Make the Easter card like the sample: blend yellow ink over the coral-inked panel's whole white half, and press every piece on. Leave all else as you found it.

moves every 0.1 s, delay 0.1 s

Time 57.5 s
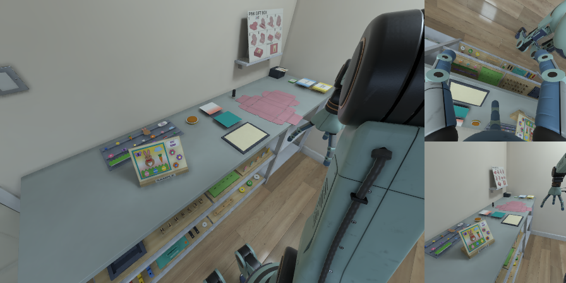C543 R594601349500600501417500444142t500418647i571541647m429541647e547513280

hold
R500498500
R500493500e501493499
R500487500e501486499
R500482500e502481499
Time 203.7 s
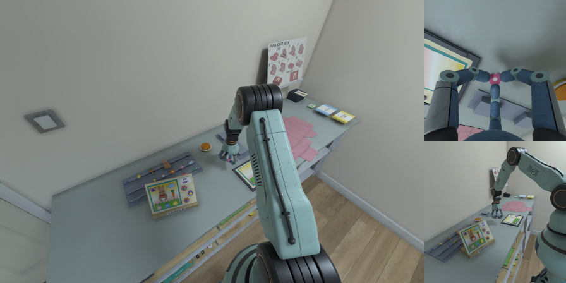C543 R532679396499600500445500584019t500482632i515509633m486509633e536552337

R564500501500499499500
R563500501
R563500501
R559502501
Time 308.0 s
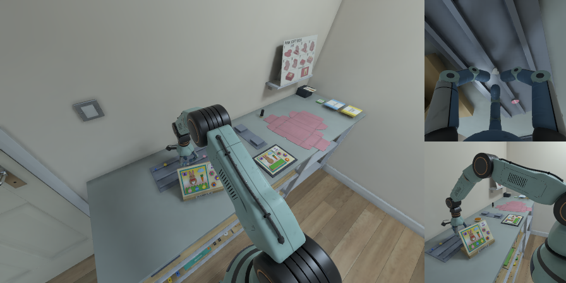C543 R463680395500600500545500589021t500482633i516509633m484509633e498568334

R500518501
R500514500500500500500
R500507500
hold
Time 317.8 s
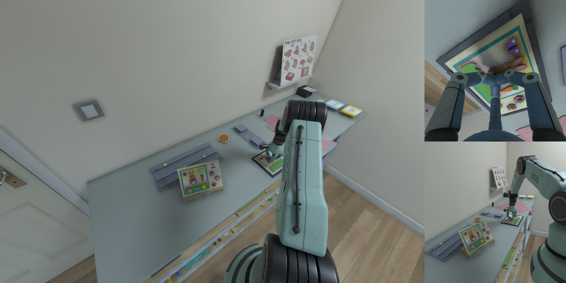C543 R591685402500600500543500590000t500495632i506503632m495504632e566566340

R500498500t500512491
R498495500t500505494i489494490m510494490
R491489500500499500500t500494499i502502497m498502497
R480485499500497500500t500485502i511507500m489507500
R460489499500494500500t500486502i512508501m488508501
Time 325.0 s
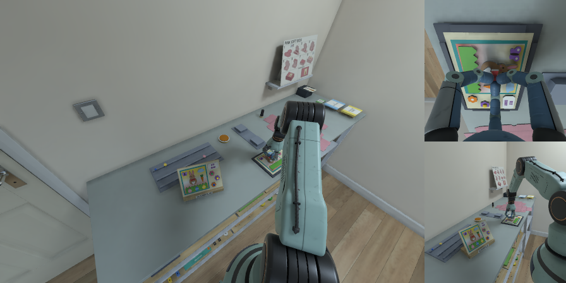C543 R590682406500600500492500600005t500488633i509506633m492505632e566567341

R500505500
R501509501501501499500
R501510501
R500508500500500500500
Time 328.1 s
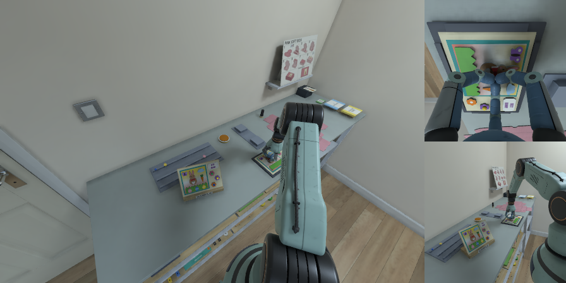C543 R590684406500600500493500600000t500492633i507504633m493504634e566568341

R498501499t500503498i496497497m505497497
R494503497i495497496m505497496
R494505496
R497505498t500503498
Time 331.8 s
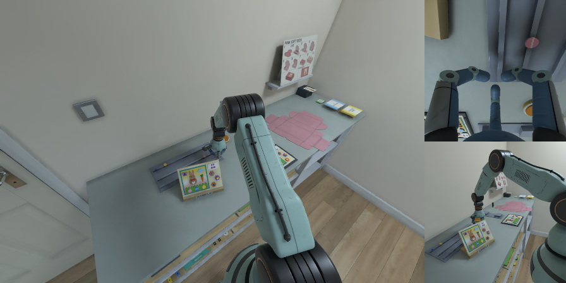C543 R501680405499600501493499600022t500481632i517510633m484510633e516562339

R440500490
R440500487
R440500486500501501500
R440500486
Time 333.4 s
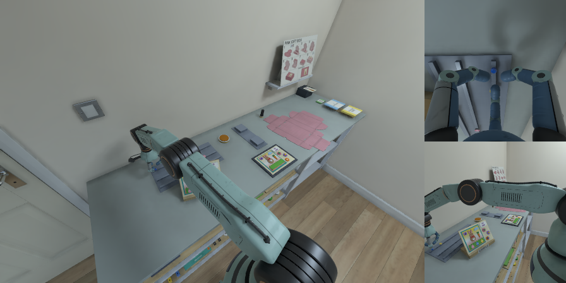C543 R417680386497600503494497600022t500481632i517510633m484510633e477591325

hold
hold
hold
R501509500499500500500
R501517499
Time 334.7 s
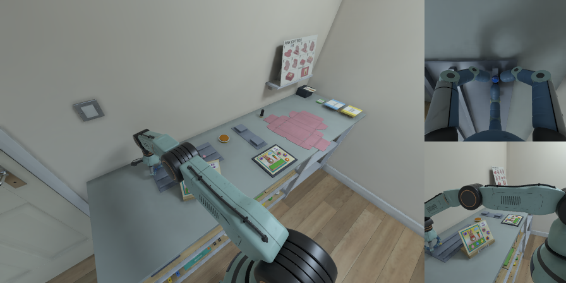C543 R417687386497600502494497600016t500484632i514508633m486508633e476597325

Rt500504500i495498500m505498500
Rt500504500i495498500m505498500
Rt500504500i495498500m505498500
Rt500499500i499499499m501499499
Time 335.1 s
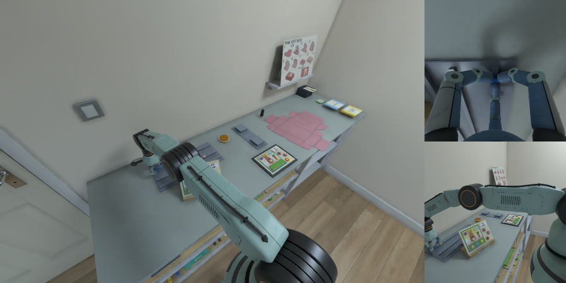C543 R417687386497600503494497600008t500488633i511506634m490506634e476597325

Rt500502498i495497496m505497496
Ri495497495
R500500500
R500499500m504498497
R500496500
R501492500t500503498i495497497m505498497
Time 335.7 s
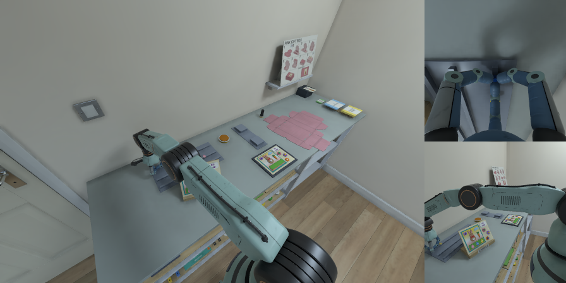C543 R417687386497600502494498600008t500487632i510506632m491505632e476596325

R505484501t500504497m505497496
R512477502t500505497i494496496m506497496
R530480506i493496495m506496495
R547489510
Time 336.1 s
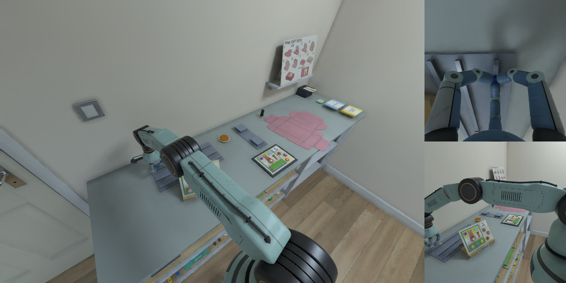C543 R422679387497600503494497600007t500487632i510506632m491505632e480583326

R557495512t500506496i492495494m508495494
R561498513
R563499513t500507495i491494493m509494493
R563500513
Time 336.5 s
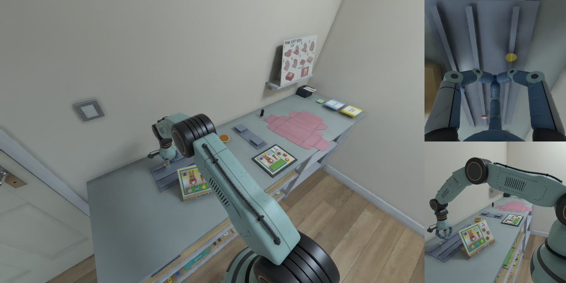C543 R450677393497600503494497600007t500487632i510506632m491505632e493568330

R562500514m508495494
R561500514t500506496i492495495m507495495
R562500514t500505496i494496495m506496495
R563500513
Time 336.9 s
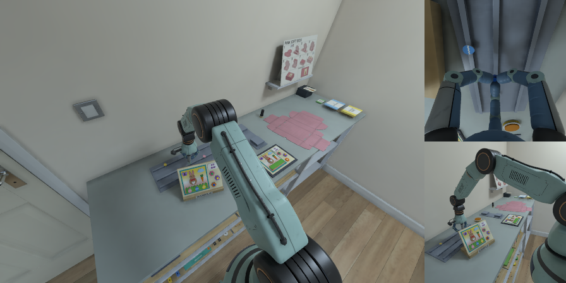C543 R475677398497600503494497600007t500487632i510506632m491505632e507561335

R563499513
R562500513
R562500512
R563500509
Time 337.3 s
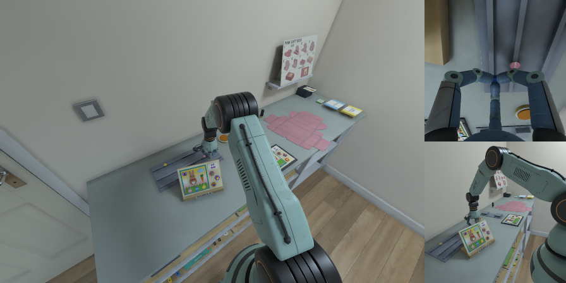C543 R503677404497600503494497600007t500487632i510506632m491505632e521558338

R563500507
R564500505
R563500503
R563500501
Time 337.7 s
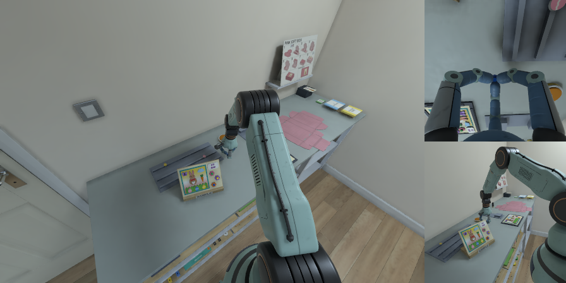C543 R531677407497600503494497600007t500487632i510506632m491505632e536557340

R564500500i494495496m506496496
R563500499t500506496i494495495
R564500499i494495496
R564500499
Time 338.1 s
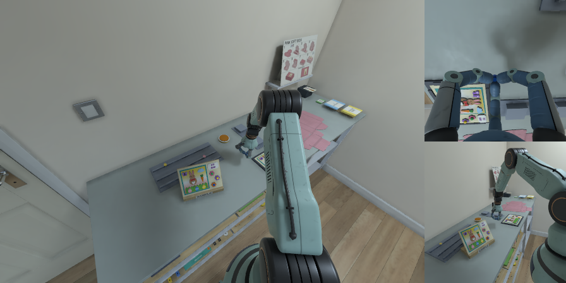C543 R559677407497600503494497600007t500487632i510506632m491505632e552558340

R563500500
R563500500
R564501500i493495495m506495495
R564500499
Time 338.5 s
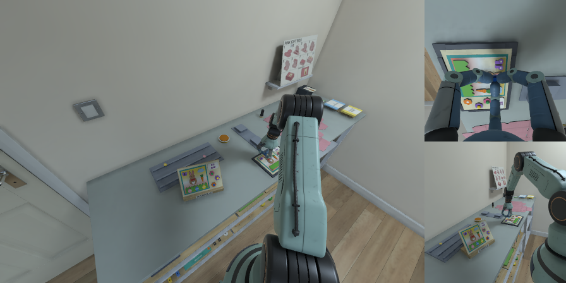C543 R588677407497600503494497600007t500487632i510506633m491505632e567564339

R562500499
R558502500t500507495
R541510500
R522517500i493494494m507495494
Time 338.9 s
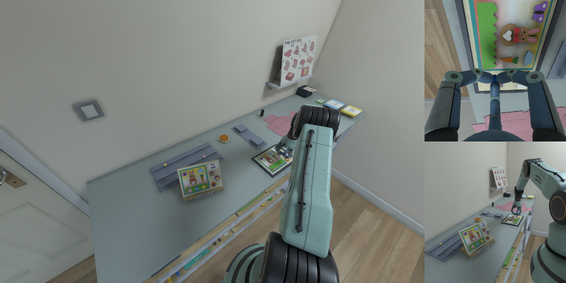C543 R614678406497600503494497600007t500487632i510506633m491505632e580574338

R508513500t500506496i494495495m506495495
R502505501500500500500m505495496
hold
hold
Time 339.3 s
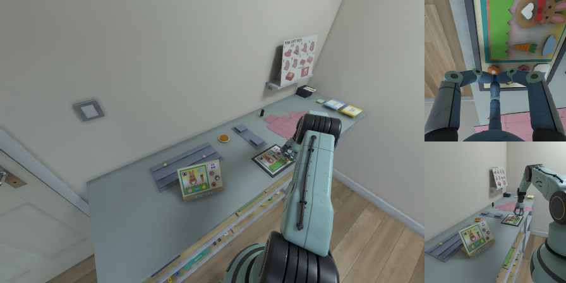C543 R618682406497600503494497600007t500487632i510506633m491505632e582578339

R499500500
hold
hold
hold
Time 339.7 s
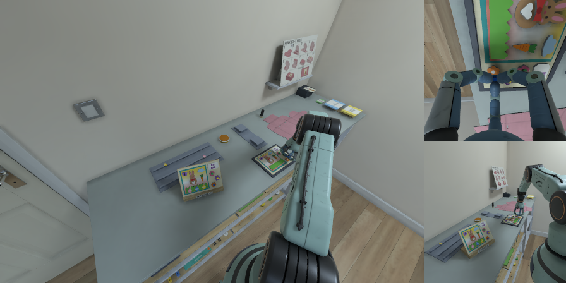C543 R617682406497600503494497600007t500487632i510506633m491505632e581578339

R500506499
R500511499500501499500
R500511499
R500508500
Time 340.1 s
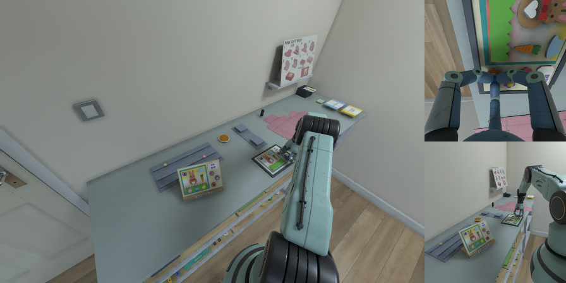C543 R617686406498600502495497600007t500487632i510506633m491505632e581579339

R500505500
hold
hold
Rt500505497i496496497m504497497
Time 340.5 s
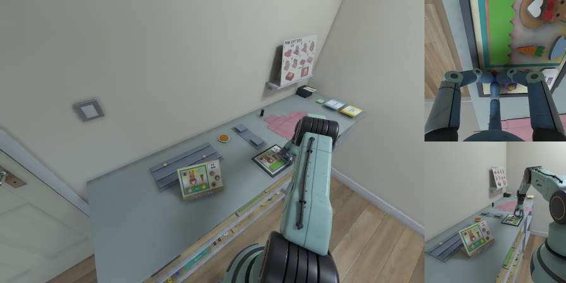C543 R617687406498600503495497600007t500487632i510506633m491505632e582580339

Rt500502499i499499499m501499499
Rt500499500i501501500m499501500
Rt500496500i503502500m497502500
Rt500495500i504502500m496502500
Rt500497500i504502500m495503500
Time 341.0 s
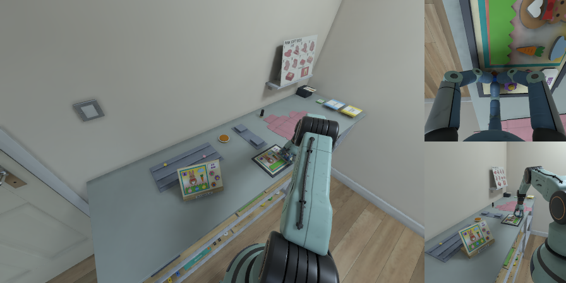C543 R617687406498600503495497600011t500485632i511507632m489506632e582580339

hold
hold
R500499500
R500495500
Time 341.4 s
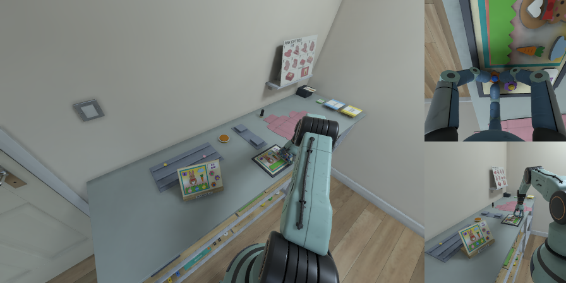C543 R617687406498600503495497600018t500483632i514508633m485508632e582580339

R500492500
R500494500
hold
hold
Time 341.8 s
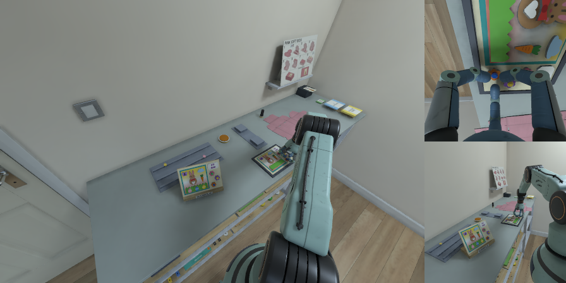C543 R617685406498600503495497600018t500483632i515508633m485508632e581578339

Rt500505500i496498500m504498500
hold
Rt500505500i496498500m504498500
Rt500504500i496498500m504498500
Rt500504500i496498500m504498500
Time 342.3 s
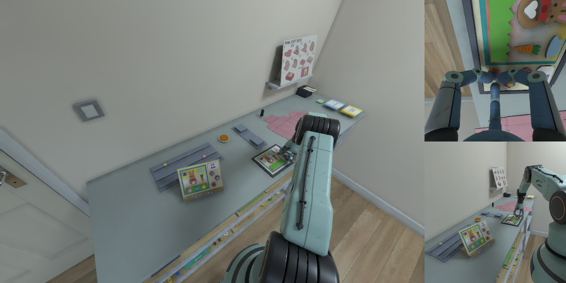C543 R617685406498600503495497600009t500488632i511506633m489506632e581579339

Rt500504500i496497500m504498500
Rt500504500i496497500m504498500
Rt500504500i495497500m504498500
R500501500t500501500i499499499m501499500
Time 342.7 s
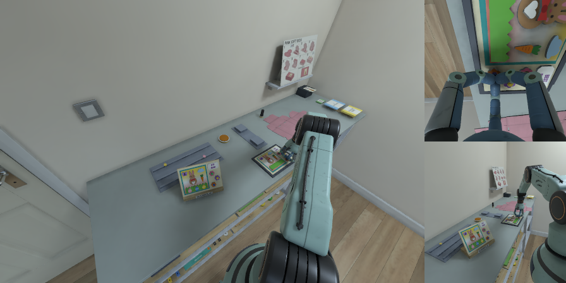C543 R617685406498600503495497600000t500493633i507504634m493504633e581579339

R500503500t500503498i496498497m504498497
R499506499i495497496m504497497
R499506499i495497497
R499505499
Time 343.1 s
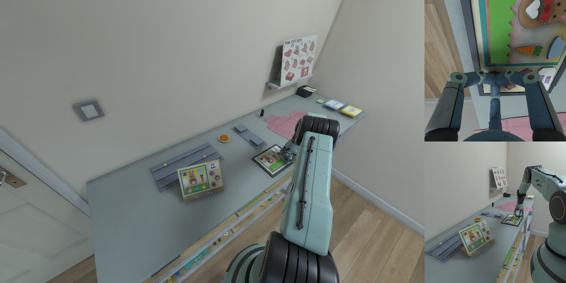C543 R617686406498600503495497600000t500493633i506504633m493504633e581579339

Rt500507495i490494492m510494492
Rt500512492i484491487m516491487
Rt500514490i482490484m518490484
Rt500513491
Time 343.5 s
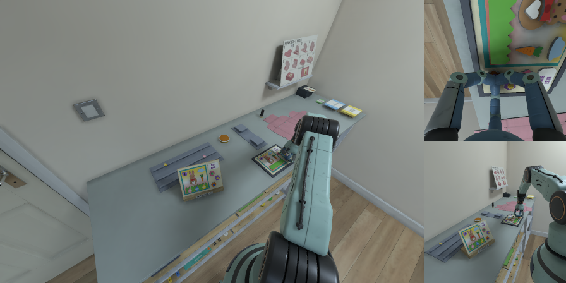C543 R617686406498600503495497600000t500495631i505504632m494504632e582579339

R500504500
hold
R500505500
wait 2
R500499500
R500494500
R500493500
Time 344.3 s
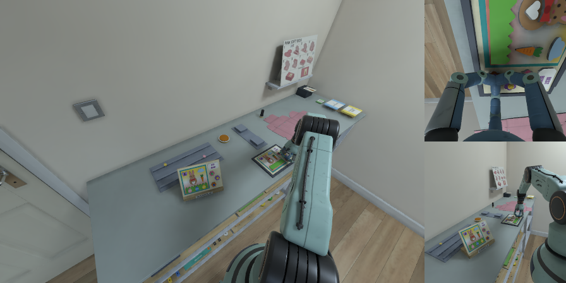C543 R617685406498600503495497600000t500495632i505504632m494504632e581579339

Rt500512491
hold
hold
R500498500
R500495500500499500500
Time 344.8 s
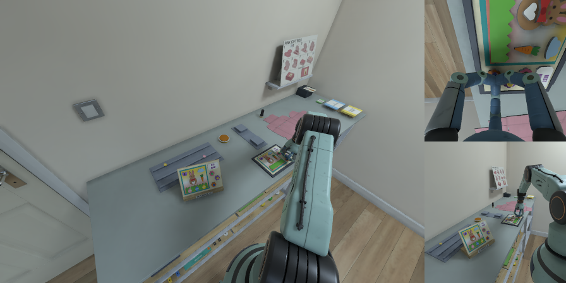C543 R617684406498600503495497600000t500495632i505504632m494504632e581578339

R497488501499495500500t500511492i485490486m515491487
R492482503499490500500t500506495i490494492m510494492
R484484506500478499500t500502499i495497497m504498497
R477491508499467499500t500499500i498499499m502499499
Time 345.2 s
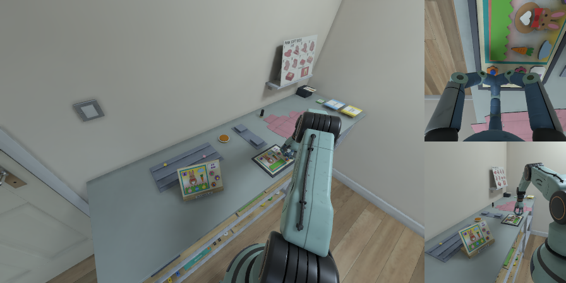C543 R614678407498600502483498598000t500494632i505504632m494504632e578573339

R474494510499463499500i498499498
R474495510499463499500t500500499m502499498
R477496508499467499500t500501499
R483497505500475499500
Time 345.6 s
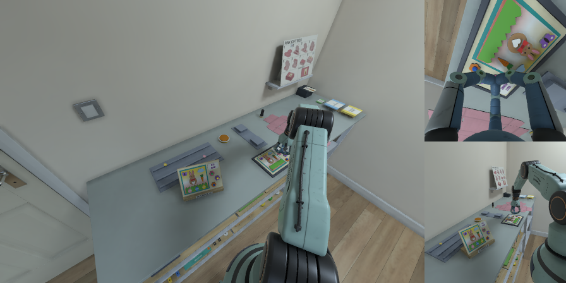C543 R603676411500600500433500575000t500493632i507504633m493504632e572572341

R490498503500486500500
hold
hold
Rm503499498
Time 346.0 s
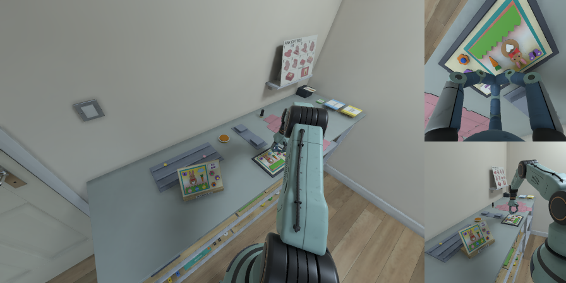C543 R600675412500600500421500562000t500493632i506504633m493504632e570571341

Rm503499499
Rt500493506i505504506m495504506
Rt500472517i526516517m474516517
Rt500443517i544526518m455527518
Rt500442510i551530509m445532508
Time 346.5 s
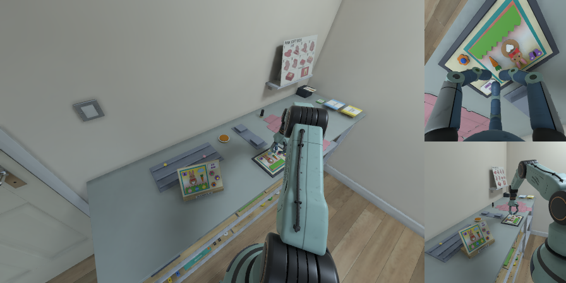C543 R600675412500600500421500562051t500466648i528517649m472518648e570571341

Rt500458500i542524499m461522500
Rt500477496i527515495m476513495
Rt500487497i513507496m489506497
Rt500493498i505502498m494503498
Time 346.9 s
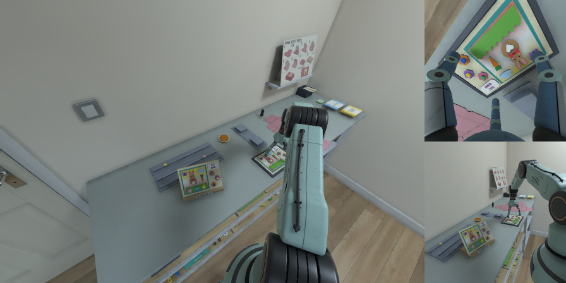C543 R600675412500600500421500562142t500421648i570541648m431541648e570571341

Rt500496499
R500501500t500513500i490493500m510493500
R500502500t500513500i490493500
R500503500t500511499i491495499
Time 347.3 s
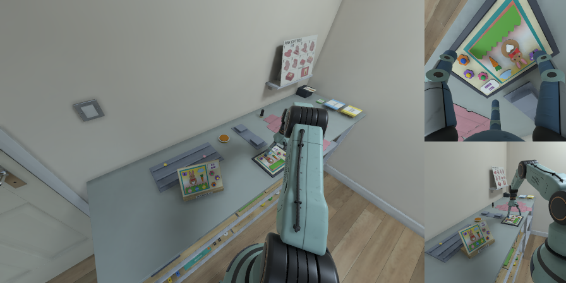C543 R600676412500600500421500562129t500428648i563536648m437536648e570572341

R500503500t500507499i492496499m507496499
R500503500t500505499i491495499m508495499
R500503500t500505500i490494500m509495499
R500503500t500506500i490494500m509495500
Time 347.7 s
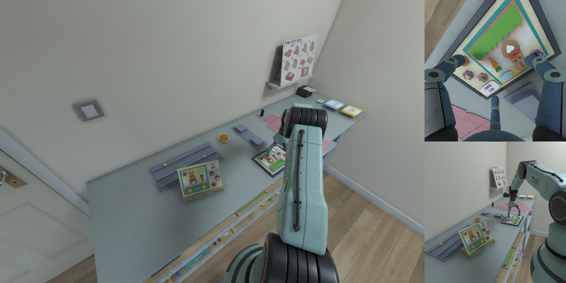C543 R600677412500600500421500562109t500435646i553531646m446531647e571572341

R500503500t500507500i489494500m510494500
R500503500t500508500i490494500m511494500
R500503500t500508500i490494500m510494500
Rt500508500i490494500m510494500
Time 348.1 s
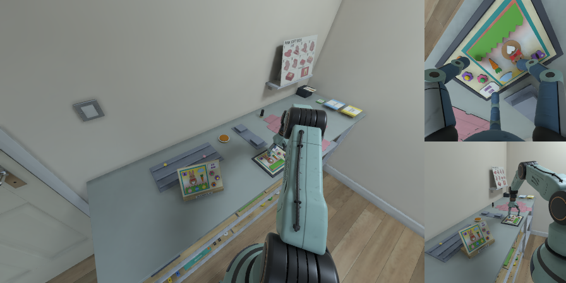C543 R600678412500600500421500562085t500444647i541524647m458524647e571573342

R500501500t500508500i490494500m510494500
Rt500508500i490494500m510494500
Rt500511500i490494500m511494500
Rt500512500i490494500m511494500
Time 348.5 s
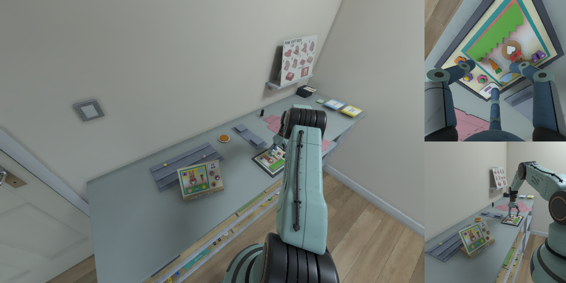C543 R600678412500600500421500562060t500455647i529517647m470518647e571573342

Rt500512500i489494500m511494500
Rt500512500i495497500m506496500
Rt500512500i495497500m505497500
Rt500512500m504498500
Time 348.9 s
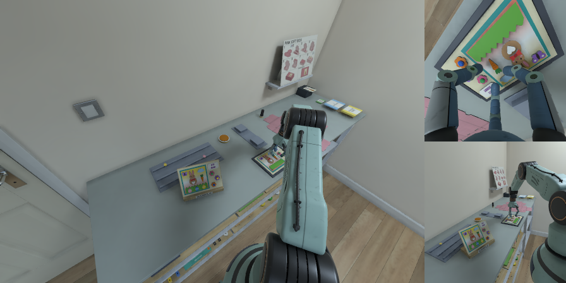C543 R600678412500600500421500562036t500470647i521512647m479512647e571573342

Rt500503499i494496498m506496498
Rt500501500i499499500m502499500
Rt500505499i494497498m506497498
Rt500513496i488493494m512493494
